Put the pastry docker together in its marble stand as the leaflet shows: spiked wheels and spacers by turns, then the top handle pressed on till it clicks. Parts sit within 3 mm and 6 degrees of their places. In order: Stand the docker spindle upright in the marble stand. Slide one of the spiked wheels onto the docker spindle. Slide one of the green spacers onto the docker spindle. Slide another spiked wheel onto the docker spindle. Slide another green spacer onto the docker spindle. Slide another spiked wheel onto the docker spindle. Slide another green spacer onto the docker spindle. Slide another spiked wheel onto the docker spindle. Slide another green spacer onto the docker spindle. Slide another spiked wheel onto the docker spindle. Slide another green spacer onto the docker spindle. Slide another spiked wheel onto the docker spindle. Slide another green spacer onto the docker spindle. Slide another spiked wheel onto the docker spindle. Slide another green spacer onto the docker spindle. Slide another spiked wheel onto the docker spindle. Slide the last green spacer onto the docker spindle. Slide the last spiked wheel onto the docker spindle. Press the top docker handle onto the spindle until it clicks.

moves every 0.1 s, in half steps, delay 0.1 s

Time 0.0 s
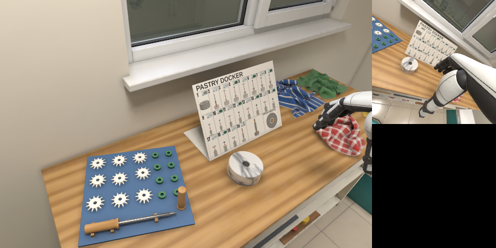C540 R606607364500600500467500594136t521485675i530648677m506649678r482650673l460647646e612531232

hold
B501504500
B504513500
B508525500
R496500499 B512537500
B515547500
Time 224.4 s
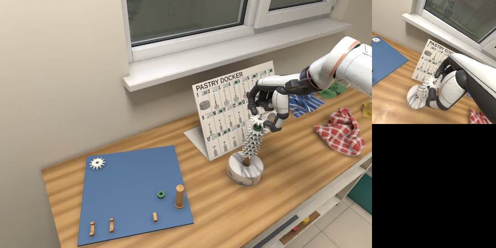C540 R561616395488599496461499592023t524536655i524597657m509563594r486559585l469558577e560535271

R501520497497500505500i500497499m500500501l501500500
R502512499t500501501i500499501m500499503r500499502l501499502
Rt498497503i499504504m500499507r500497505l500500504
Rt499494504i498507505m500500508r500498506l499500505
Rt499493505i498508505m500500508r500498505l500500504
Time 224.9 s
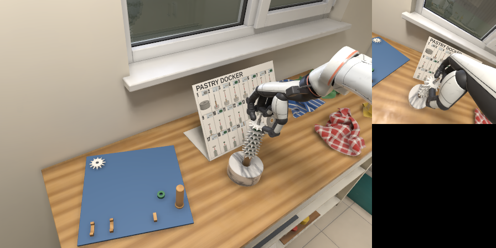C540 R561620395485599494461499592024t523535657i523599659m509562599r486557588l469557579e561536273

Rt499496502r500500503
Rt499498502i500501501r500500503l501500502
Rl501499502
hold
Rt500499500
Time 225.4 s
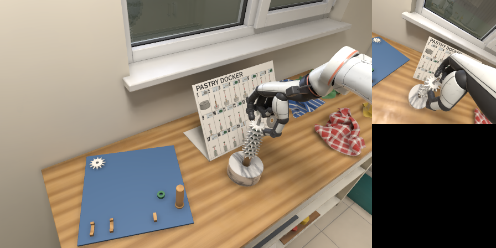C540 R561620395486599495461499592033t521529661i522605663m509562606r486557594l470556584e561536273

hold
R501496497
R511488503
R526478508
R539476515500498500500
R543480515501496502500t501503495i501498495
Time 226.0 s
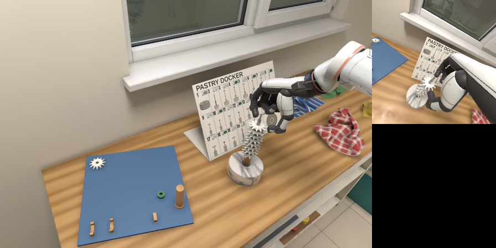C540 R565617397486599495461499592034t522528661i522605663m509562606r486557594l470556584e562537274

R524484509501490502500t502505493i502492493
R495484497500484500500i501496494
R463484485501476497500t501503498i501496498
R444484478502468499500t500502500i500496500
R435484475502464499500t500502500
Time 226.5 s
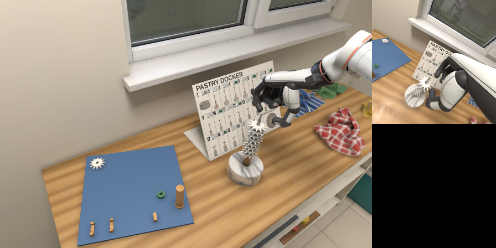C540 R564613397487599493447499585025t523533655i524598656m509562606r486557594l470556584e564539278

R432484474500464500500t500502500
R434486473500464500500t501504500
R434490473500464500500t500503499i500498499m500500499r500501499
R434500473500464500500t501502500i500500499m499500500r500501500
R434510473498466501500t500501500i500501500
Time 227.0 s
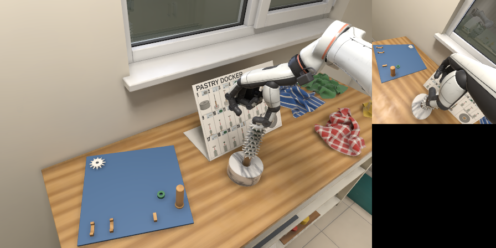C540 R546610390491599491421499561019t524538654i524594656m509562605r486557593l470556584e561539278

R434520473498466501500i500501500
R432530474500464500500
R434542473501464502500
R436552473501464502500
R436564473500464500500
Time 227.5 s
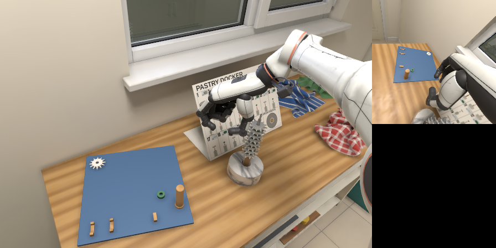C540 R528618383495599489405499531019t524538655i524595656m508562605r486557594l470556584e557540282

R437572475500466500500
R439578474500468500500
R441582475501468502500
R441584475501468502500
R443584475500470500500
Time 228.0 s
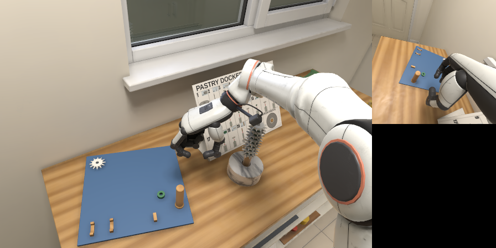C540 R511640376500599489400499499019t524538655i524595656m508562605r486557594l470556584e551544290

R444580477500470500500
R444580477503470501500
R444578477503476501500
R446568476501484502500
R458548480501492502500
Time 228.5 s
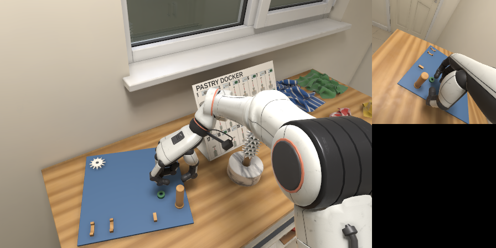C540 R496663370503599489404500472019t524538655i524595656m508562605r486557594l470556584e543552299

R475530487
R487512494503500501500
hold
hold
hold
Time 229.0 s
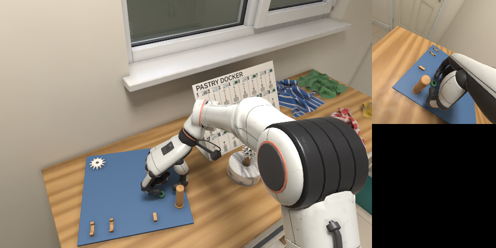C540 R490669367503599490405500470019t524538655i524595656m508562605r486557594l470556584e539554301

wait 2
R502498499
hold
R504498499
hold
R502498499
hold
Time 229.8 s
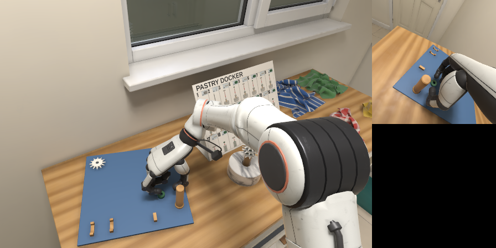C540 R491669367503599490405500470019t524538655i524595656m508562605r486557594l470556584e539554301

R494504500498500501500
R480516504
R473526507499500503500
R475528506
R486526503501500502500
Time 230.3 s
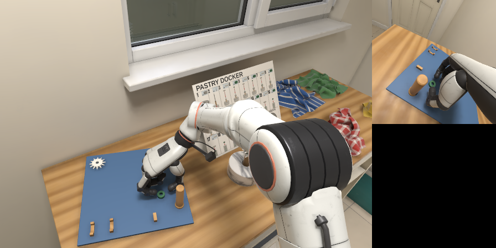C540 R486673369502599489405499470019t524538655i524595656m508562605r486557594l470556584e537557304

R496522501
R500514500
R502504499
hold
hold
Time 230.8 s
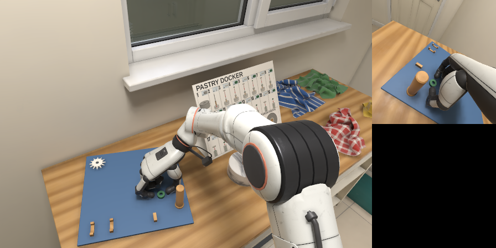C540 R485677369502599489405498470019t524538655i524595656m508562605r486557594l470556584e536560307

Rt500505500i500496500
hold
R501500497i500496500
Ri501495500
hold
Rt500501500i500495500
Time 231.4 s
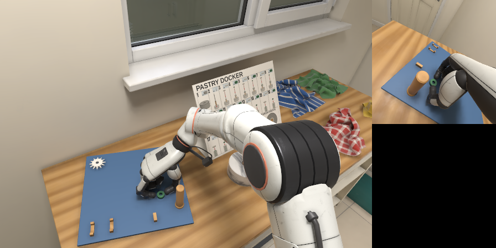C540 R485677369501599489405498470012t524543654i525591656m508562605r486557594l470556584e536560306

Rt500502500i500495500
Ri500495500
Rt501499500i500499499
Rt501502499i501497498m500500497r499500497l500500498
Rm501500495r499500496l501500496
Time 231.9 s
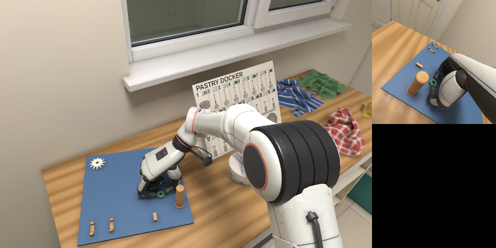C540 R485677369501599489405498470009t524544655i525587657m508562605r486557594l470556584e536560306

Rt500504499i500495499r500500496
Rt500503499i500497499m500500495r500500496l501501496
Rt500502500i500498500m500500496r500500496l500501497
Rm500500496r500501496l500501497
Rm500501498
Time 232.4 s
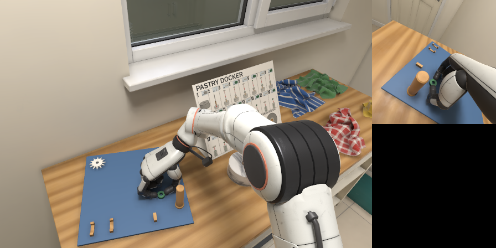C540 R485677369501599489405498470008t524544654i525586656m509562598r486557588l470557579e536560306

Rr500502499
R502490499
R502476499
R506456504500502500500
R513436513500506500500
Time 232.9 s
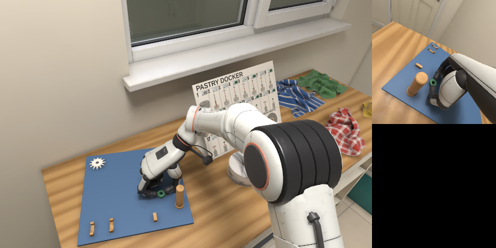C540 R485675369502599489405498470009t524544655i525586657m509563596r486559585l470557577e536559306

R521430525500514500500
R527438542498524501500
R528446554498530501500
R531446561500534500500t500503499i500497499
R535442556500536500500m500500499r499500499l500500499
